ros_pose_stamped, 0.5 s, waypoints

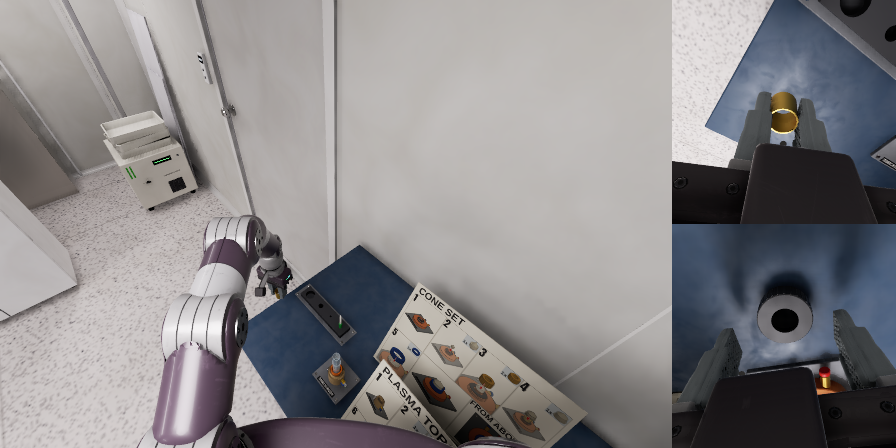R 24 -518 48, 0 0 -100, -69 -72 0, 82. L 545 234 128, 1 0 -100, -35 -94 -1, 23. Base. Camera 24 5 955, 72 6 -70, 8 -100 0
right_pose: {position: {x: 0.0237, y: -0.5175, z: 0.0484}, orientation: {x: -0.927, y: 0.374, z: -0.001, w: 0.002}}
right_gripper: {position: 0.0825}
left_pose: {position: {x: 0.5451, y: 0.2338, z: 0.1279}, orientation: {x: -0.984, y: 0.179, z: -0.005, w: 0.003}}
left_gripper: {position: 0.0232}
base: {forward: 0.0000, left: 0.0000, turn_left: 0.000}

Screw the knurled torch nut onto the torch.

right_pose: {position: {x: 0.0247, y: -0.5209, z: 0.0305}, orientation: {x: -0.926, y: 0.379, z: -0.001, w: -0.001}}
right_gripper: {position: 0.0685}
left_pose: {position: {x: 0.5451, y: 0.2340, z: 0.1280}, orientation: {x: -0.984, y: 0.178, z: -0.005, w: -0.001}}
left_gripper: {position: 0.0001}
base: {forward: 0.0001, left: 0.0000, turn_left: 0.000}
